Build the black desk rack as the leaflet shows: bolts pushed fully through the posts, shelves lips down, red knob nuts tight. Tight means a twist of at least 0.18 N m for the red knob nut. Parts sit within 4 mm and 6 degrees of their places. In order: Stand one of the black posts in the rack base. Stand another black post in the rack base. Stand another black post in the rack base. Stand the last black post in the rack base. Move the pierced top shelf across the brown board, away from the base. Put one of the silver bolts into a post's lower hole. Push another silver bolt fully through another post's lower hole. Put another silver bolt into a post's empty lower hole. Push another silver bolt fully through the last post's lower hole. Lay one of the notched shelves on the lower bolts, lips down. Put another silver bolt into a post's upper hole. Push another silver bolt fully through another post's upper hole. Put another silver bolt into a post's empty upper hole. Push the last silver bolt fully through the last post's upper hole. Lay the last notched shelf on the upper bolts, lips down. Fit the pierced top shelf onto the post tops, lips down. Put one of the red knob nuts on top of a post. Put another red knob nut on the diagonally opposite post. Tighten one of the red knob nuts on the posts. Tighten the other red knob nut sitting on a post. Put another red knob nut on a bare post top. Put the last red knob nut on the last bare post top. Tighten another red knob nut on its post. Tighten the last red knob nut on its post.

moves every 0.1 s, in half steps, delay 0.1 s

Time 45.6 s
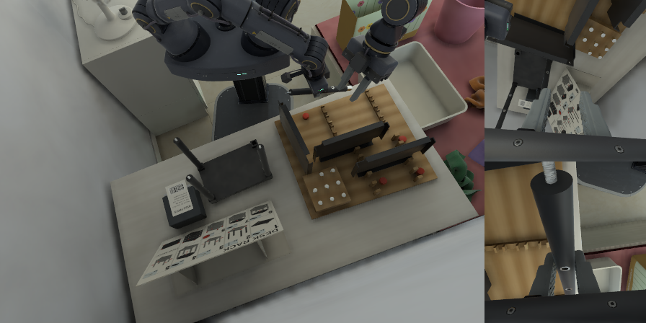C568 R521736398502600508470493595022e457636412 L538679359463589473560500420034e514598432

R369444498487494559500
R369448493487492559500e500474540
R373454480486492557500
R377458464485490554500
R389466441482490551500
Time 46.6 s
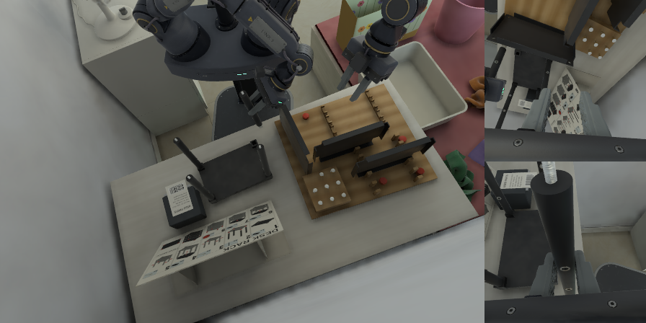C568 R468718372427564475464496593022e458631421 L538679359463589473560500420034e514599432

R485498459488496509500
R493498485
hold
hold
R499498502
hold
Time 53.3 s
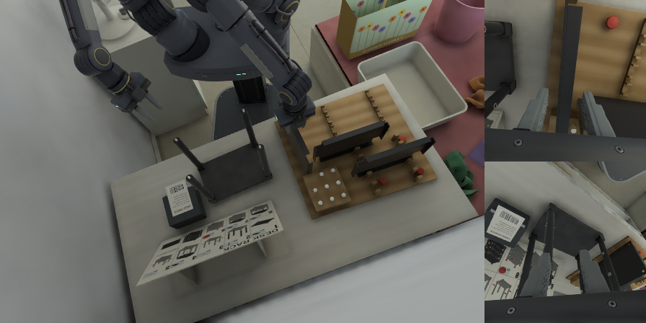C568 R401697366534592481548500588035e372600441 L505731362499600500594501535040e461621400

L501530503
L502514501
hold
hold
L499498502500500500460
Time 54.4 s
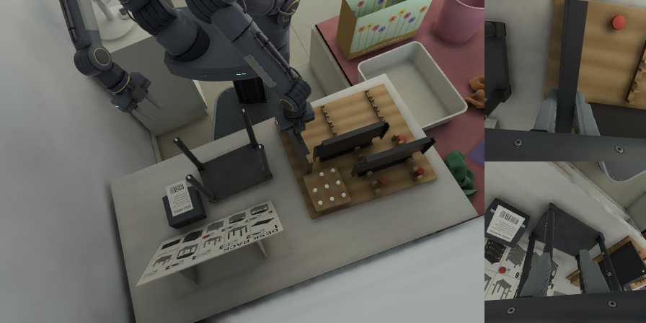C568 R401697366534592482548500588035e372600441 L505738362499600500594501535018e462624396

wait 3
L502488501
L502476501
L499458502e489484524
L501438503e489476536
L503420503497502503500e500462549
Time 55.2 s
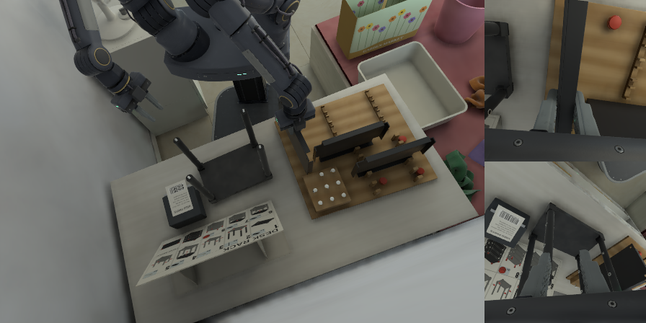C568 R401697366534592482548500588035e372600441 L505733362499600500594500535018e461622398

L507408505491504507500e515452559
L517398511488506510500e531442566
L532392518485506512500e546438574
L552396527484506509500e554444570
L569410533487504506500e551456561
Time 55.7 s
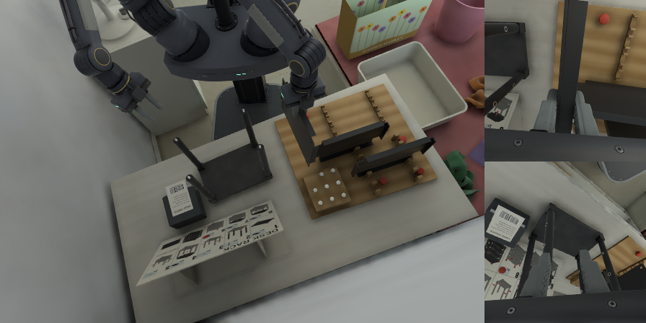C568 R401697366534592482548500588035e372600441 L510707364492599491595511531018e467609414

L588424540489500500500e548468545
L602440543493498495500e541480527
L610456548497496490500
L618472551500492487500
L619488553503492486500
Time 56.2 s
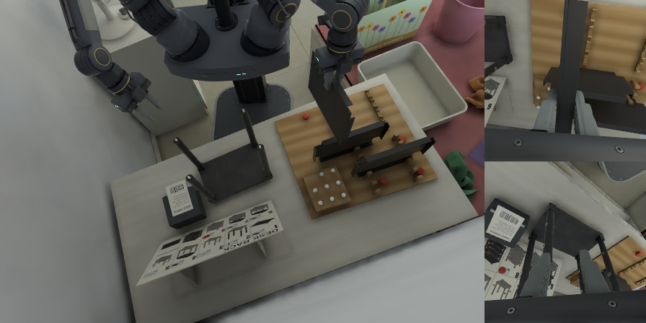C568 R401697366534592482548500588035e372600441 L535691375494599485595510530018e479601425

L621502554505492485500
L619520553507494486500
L611534551508494488500
L602550547508496490500e588508474
L590560541508500494500e589514470
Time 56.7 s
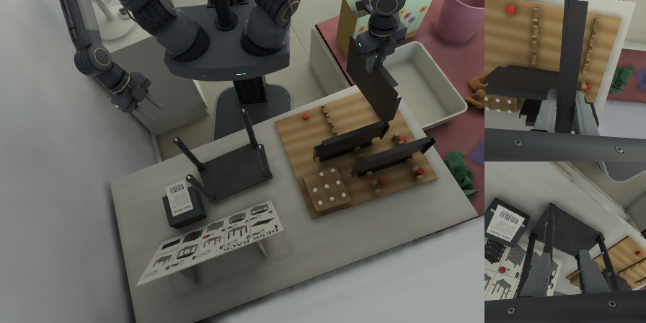C568 R402697366534592481548500588035e372600441 L565696389506599491593498536018e496600421

L575570535509502499500e587524465
L564574529508504501500e583534458
L553580525507506505500e578542449
L546580521506508506500e575550444
L536576517506508508500e569552450
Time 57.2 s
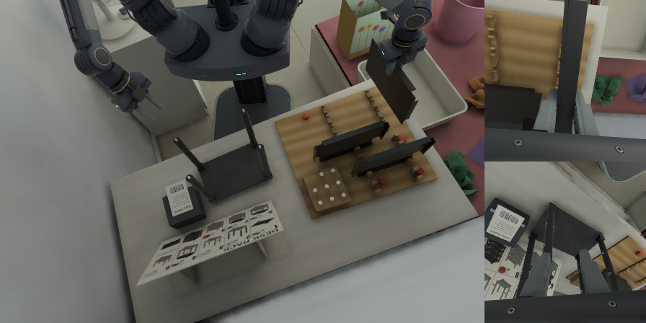C568 R402697366534592481548500588035e372600441 L582716397504600498594497533018e518607411

L529562515504506508500e556546463
L514534509
hold
hold
L497496501
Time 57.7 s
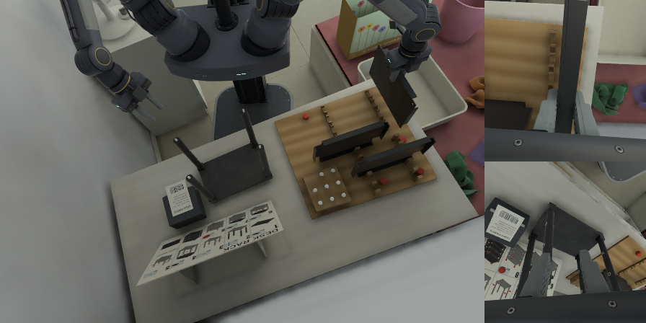C568 R402697366534592481548500588035e372600441 L587727399500600500596500529018e529615403

L499498502
L497508501
L493520502
L491528501
L492530499
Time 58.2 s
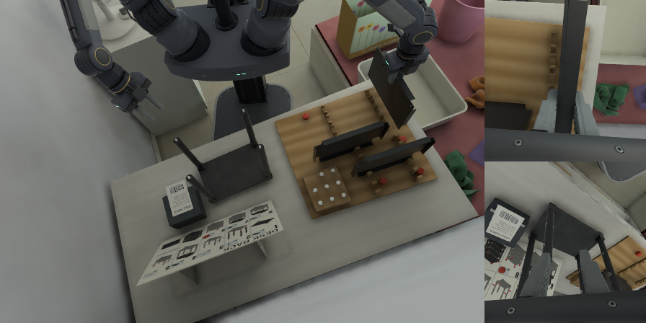C568 R402697366534592482548500588035e372600441 L587730399500600500596500529018e530616403

L492530499
L491524501
L493516502
L494510500
L496506501
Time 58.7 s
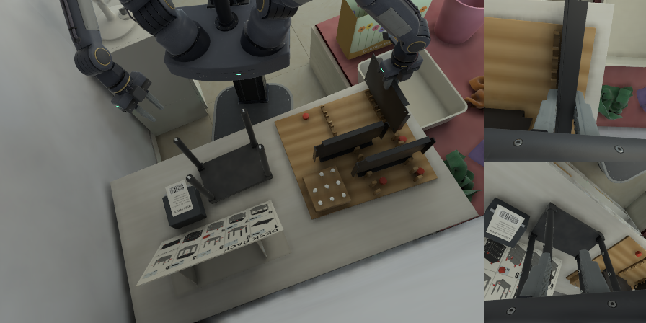C568 R402697366534592482548500588035e372600441 L585737398500600500596500530018e533620400

L497506501500502500510
L499502502501500498505
L499500502
L499500502500500500500
hold
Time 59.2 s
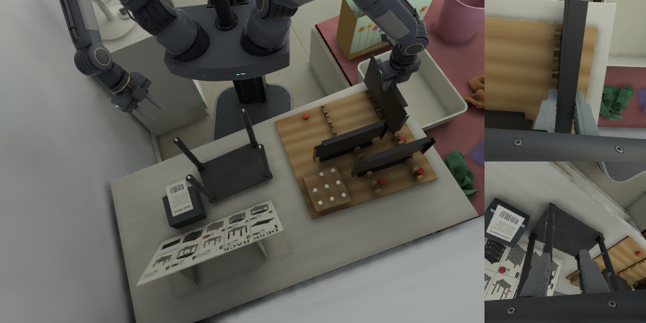C568 R402697366534592481548500588035e372600441 L585738398501600500596499529018e533621399

R499498502
hold
hold
hold
hold
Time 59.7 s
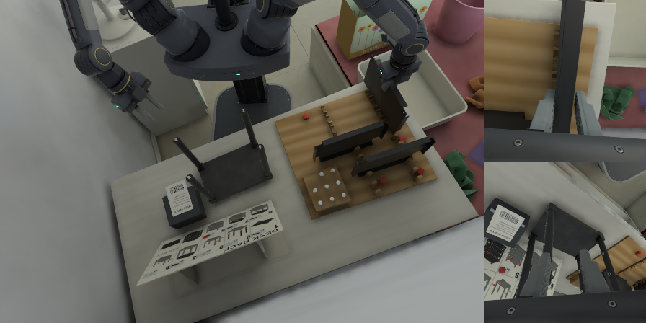C568 R402697366534592482548500588035e372600441 L585739398500600500596499529023e533621399

hold
L497498503
hold
hold
hold
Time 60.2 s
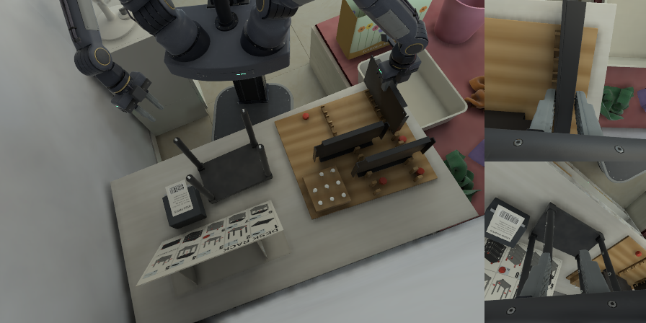C568 R402697366534592481548500588035e372600441 L584739398501600500596499529023e533621400

L499498502500500500517
hold
hold
hold
hold
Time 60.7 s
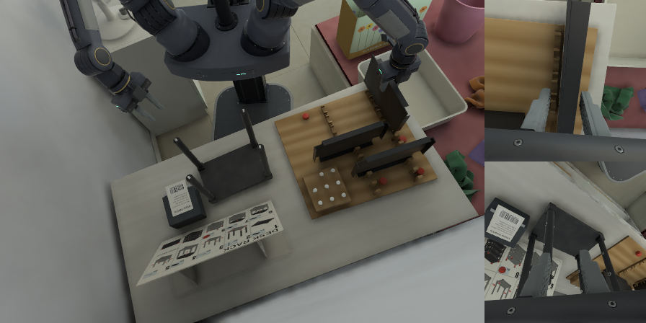C568 R402697366534592482548500588035e372600441 L584739398500600501596499529040e533621400

hold
R506498500507506498488 L499490502
R521496495516516497500 L499476502
R537492486527528495500 L498458499498502499500
R551490482538536495500e542502441 L496444494497504501500e472472520
